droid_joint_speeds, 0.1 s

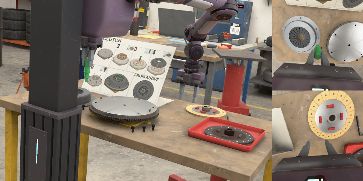R joints 82 29 -112 74 -63 0 -44, 533 -183 866, 0 0 -100, 0 -100 0, 52. L joints 106 50 -122 143 -69 -9 -1, 274 176 987, 0 0 -100, 0 -100 0, 21. Torso joints 824. Base. Camera -998 -848 1296, 83 50 -24, 54 -84 9

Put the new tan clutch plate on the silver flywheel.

[0.00, -0.03, -0.01, -0.13, 0.01, 0.06, -0.09, 0.53, 0.00, 0.00, 0.00, 0.00, 0.00, 0.00, 0.00, 1.00, 0.000, 0.000, 0.000, 0.00]
